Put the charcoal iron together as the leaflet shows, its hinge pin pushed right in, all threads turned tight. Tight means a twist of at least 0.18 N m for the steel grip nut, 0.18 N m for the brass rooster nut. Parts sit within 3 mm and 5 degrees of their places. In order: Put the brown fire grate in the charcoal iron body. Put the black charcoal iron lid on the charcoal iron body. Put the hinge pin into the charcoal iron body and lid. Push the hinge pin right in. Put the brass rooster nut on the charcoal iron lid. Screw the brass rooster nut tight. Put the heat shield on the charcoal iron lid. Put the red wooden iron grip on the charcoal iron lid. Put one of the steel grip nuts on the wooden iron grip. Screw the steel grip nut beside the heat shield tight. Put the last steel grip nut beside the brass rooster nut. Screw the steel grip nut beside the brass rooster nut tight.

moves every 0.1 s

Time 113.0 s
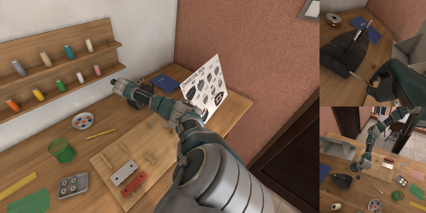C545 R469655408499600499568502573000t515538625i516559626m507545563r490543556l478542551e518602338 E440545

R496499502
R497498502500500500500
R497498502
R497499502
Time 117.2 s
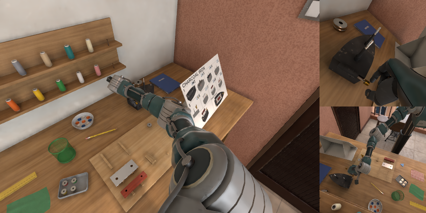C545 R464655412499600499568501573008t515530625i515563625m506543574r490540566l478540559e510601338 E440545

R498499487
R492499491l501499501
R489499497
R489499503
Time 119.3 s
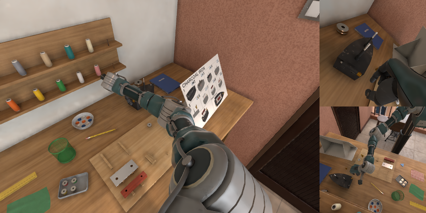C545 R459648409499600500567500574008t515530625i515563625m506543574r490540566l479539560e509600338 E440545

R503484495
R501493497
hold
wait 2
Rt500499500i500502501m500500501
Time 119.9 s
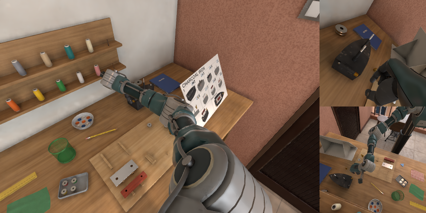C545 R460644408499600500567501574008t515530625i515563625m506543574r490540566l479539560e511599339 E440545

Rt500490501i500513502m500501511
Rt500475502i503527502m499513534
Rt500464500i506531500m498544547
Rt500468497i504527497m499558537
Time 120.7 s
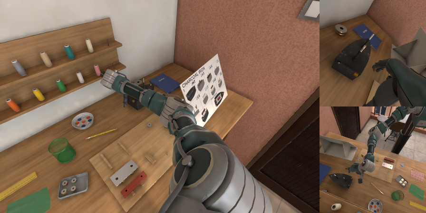C545 R460645408499600500567501574096t515488623i524605624m506604626r490540566l479539560e511599339 E440545

Re499497502
Re502489506
R500499499e504483509
Re504481510
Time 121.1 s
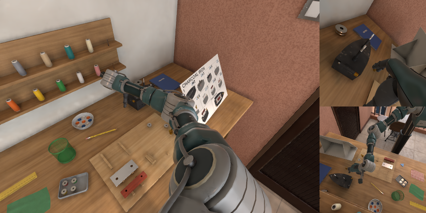C545 R460645408500600500567500574096t515488623i524606624m506606626r490540566l479539560e512595341 E440545

Re503482509
Re502482508
Re501482507
R501499498e500482507
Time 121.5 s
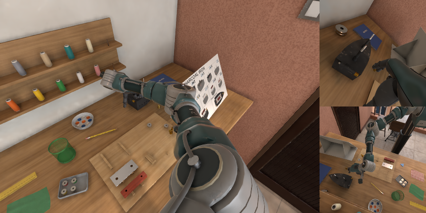C545 R460645408499600500567500574096t515488623i524606624m506606626r490540566l479539560e514588344 E440545

Re499482507
R501499498500500500500e498484506
Re497490504
hold
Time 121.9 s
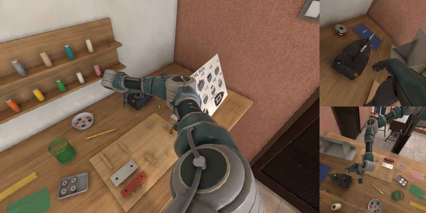C545 R460645408500600500567500574096t515488623i524606624m506606626r490540566l479539560e514582347 E440545

hold
R502499498500499500500t500501500i500498501m500499500
R506499496500496500500t500506502i500491501m500494500
R512499493500492500500t500511502i500486501m500488500
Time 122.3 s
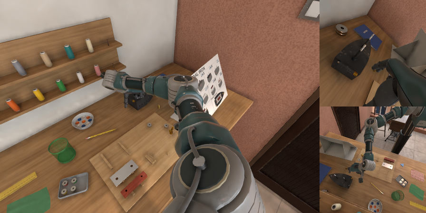C545 R461645407500600500566500575096t515489623i524602625m506605626r490540566l479539560e516581347 E440545

R518499490500487500500t500515501i500488500m500489500
R522499488500484500500i500490500m500489500
R525499487500482500500t500508499i500489500m500489500
R526499486499481500500t500510500i500488500m500488500
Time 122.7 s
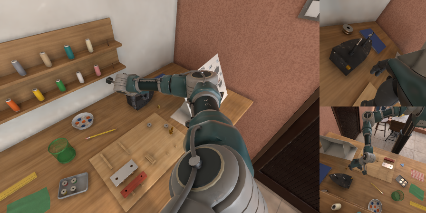C545 R470644403500600500546500589065t515505624i524584626m506588626r490540566l479539560e530577347 E440545

R526499485499481500500t500512500i500489500m500488500
R525499484499481500500t500512500i500488500m500488500
R525499484500480500500t500510500i500495500m500488500
R525499484500480501500t500508500i500495500m500494500
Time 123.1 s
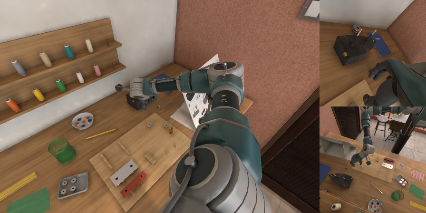C545 R480644397500600500520500598038t515519625i524572626m506573626r490540566l479539560e546568344 E440545

R524499484500481501500t500503500m500496500
R524499484499481500500t500503500
R523499483499481500500t500503499i500497499m500497499l500500499
R523499483499480500500t500502500i500500499m500499500l500501500
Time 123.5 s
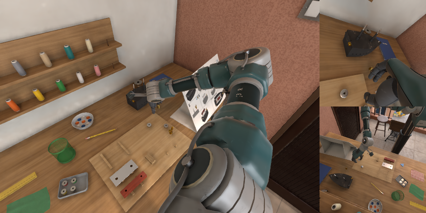C545 R489644391500600500493500600031t515523624i524569625m506570625r490540566l479539559e557556340 E440545

R523500482500480500500
R523499483500481500500i500501500
R522499482500481500500
R522499482499481501500i500500501l500499500
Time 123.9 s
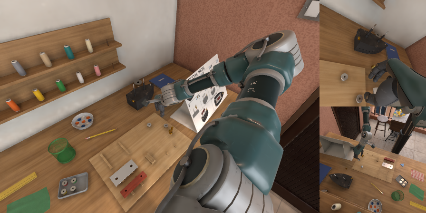C545 R497644386500600500469500595031t515524625i524570625m506570626r490540566l479540560e564545334 E440545

R521500481499480501500
R521499482500481500500
R520499481500481500500
R519500481500481500500
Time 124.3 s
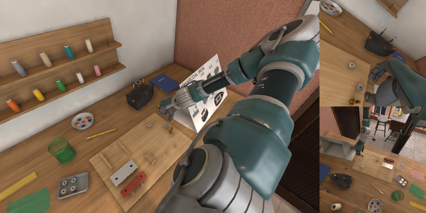C545 R506644378500600500442500581032t515524625i524570626m506570626r490540566l479539560e568536329 E440545

R517505483500483500500
R513510486500486500500
R508515492499492500500
R503516496499496500500
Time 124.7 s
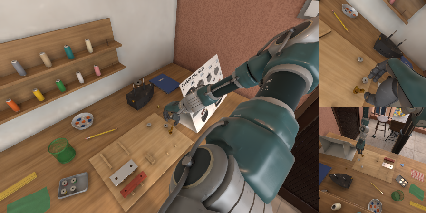C545 R511649374500600500429500571031t515524625i524570626m506570626r490540566l479539560e571536326 E440545

R500511498
hold
hold
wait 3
R499500500
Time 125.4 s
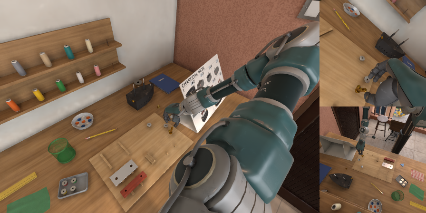C545 R511651373500600500429500570031t515524625i524570626m506570626r490540566l479539560e571539327 E440545

hold
hold
hold
R500506499501501500500
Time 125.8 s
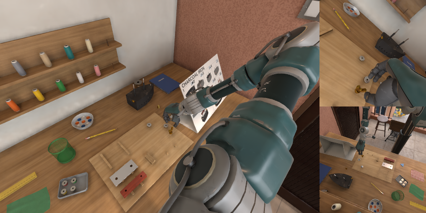C545 R511651374500600500429500570031t515524625i524570626m506570626r490540566l479539560e571539327 E440545

R500513499
R500520498500501501500
R500524498500501501500
R499524499
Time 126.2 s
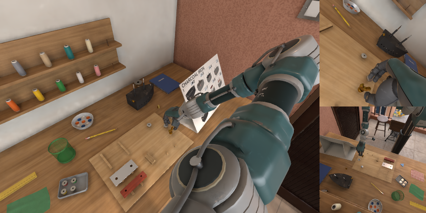C545 R511658373499600500430500571031t515524625i524570626m506570626r490540566l479539560e573546328 E440545

R499521499
R500515499
R500509499
hold
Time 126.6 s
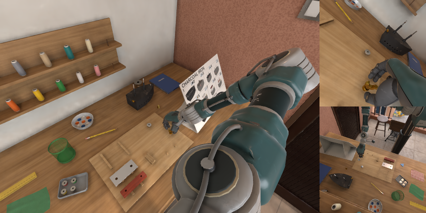C545 R511665373499600500430500571031t515524625i524570626m506570626r490540566l479539560e572553329 E440545

hold
hold
Rt500506500i500494500m500494500
R500500498500500499500
Ri500494500m500494500
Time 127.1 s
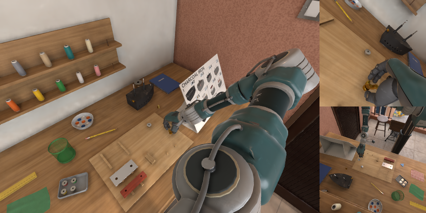C545 R511665373500600500430500571023t515528625i524566626m506566626r490540566l479539560e572553329 E440545

Rt500505500i500494500m500494500
Rt500504500i500494500m500494500
Rt500505500i500493500m500494500
Rt500505500i500493500m500494500
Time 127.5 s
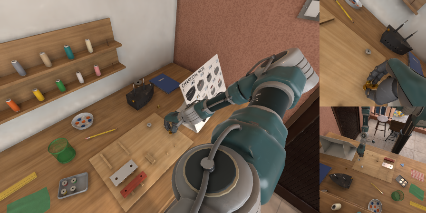C545 R511666373500600500430500571011t515533625i524559626m506559626r490540566l479539560e572553329 E440545

Rt500505500i500493500m500494500
Rt500505499i500493499m500494499
Rt500505498i499496498m500497498
R500499499t501514495i498493497m500494496r500500498l500501498
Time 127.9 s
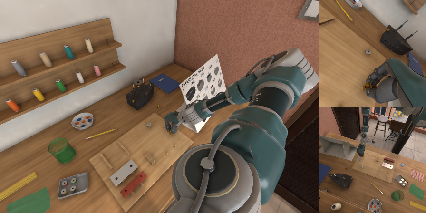C545 R511665373500600500430500571005t515534625i525554626m506554626r490540566l479539560e572553329 E440545

Rt502523491i497491496m499491495r500500497l501500497
Rt503524490i497489495m499490494l501501497
Rt503523491i497488495m499489494r500500497l501501497
Rr500500497
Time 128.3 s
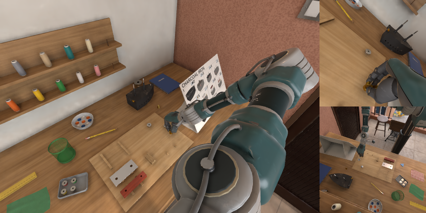C545 R511665373500600500430500571003t515537624i524554626m506555625r490540563l479540556e572553329 E440545

Rl500500498
Rr500500497l500500498
hold
Rr500501497l500501498
hold
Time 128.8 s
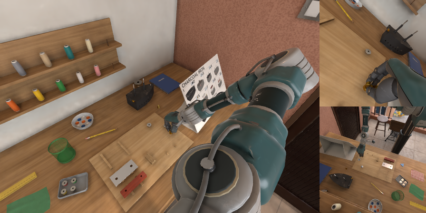C545 R511665373500600500430500571003t515537624i524554626m506554625r490540559l479540553e572553329 E440545

R500497499
R500494499r499501498l500501498
R500488499
R500483499
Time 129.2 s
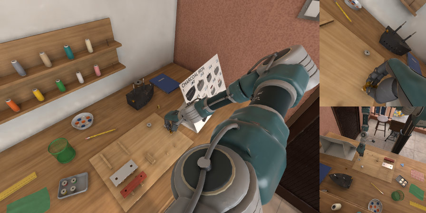C545 R511663373500600500430500571003t515537624i524554626m506554625r490542556l478542551e572551328 E440545

R498475500501500500500r500502499
R495467500503499501500
R489458504507498502500
R483452507512497502500
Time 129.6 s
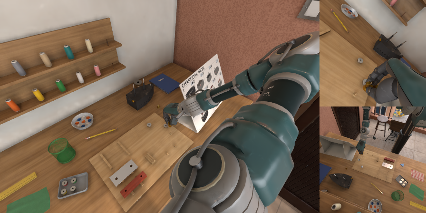C545 R508648375498600507429494570003t515537624i524554626m506554625r490543555l478542551e574542325 E440545

R476450511516496503500
R472451512518495503500
R471452513519495504500
R471452513519495504500
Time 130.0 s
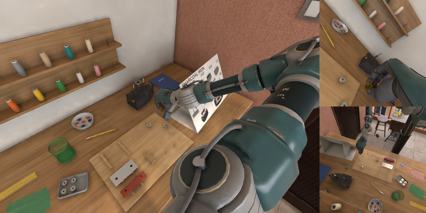C545 R498628381493595531425474561003t515537624i524554626m506554625r490543555l478542551e578540320 E440545

R471452513519495504500
R471452513519495504500
R473455513518495504500
R476460512517495503500
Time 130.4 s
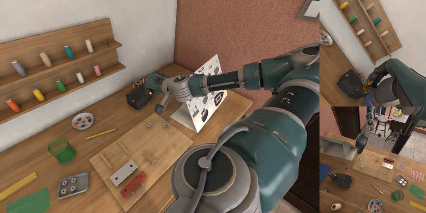C545 R486610387486584553423457547003t515537624i524554626m506554625r490543555l478542551e580543319 E440545

R480467509514496502500
R484474506511497502500
R490484503506499502500
hold
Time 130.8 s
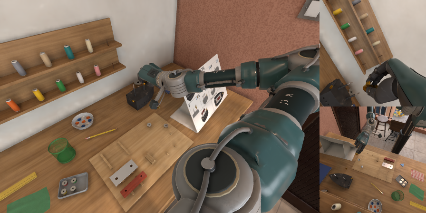C545 R481601390482576563423450539003t515537624i524554626m506554625r490543555l478542551e580546320 E440545

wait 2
R500499499
hold
B498498503
B494495508
B489490515
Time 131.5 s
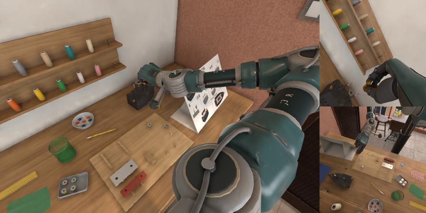C545 R481600390482576563423449539003t515537624i524554626m506554625r490543555l478542551e580546321 E440545

B484485521
B479480528
B474475534
B471471539
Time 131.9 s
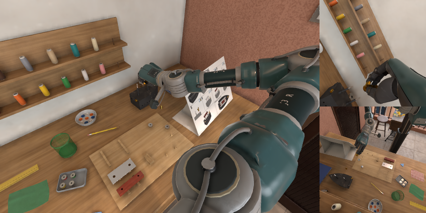C545 R481601391482576563423449539003t515537624i524554626m506554625r490543555l478542551e580546321 E440545

B467468544
B464464550
B461461555
B458457559
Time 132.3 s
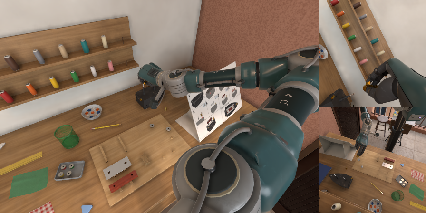C545 R481600391482576563423449539003t515537624i524554626m506554625r490543555l478542551e581546323 E440545

B455454562
Ri497487495m500490495 B453451566
B451449568
B450448571
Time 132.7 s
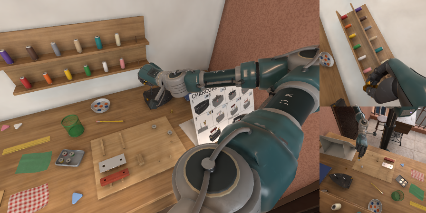C545 R481600391482576563423449539002t515537624i524554626m507555625r490543555l478542551e579546321 E440545

B448446573
B448445574
B447445574
B447445575
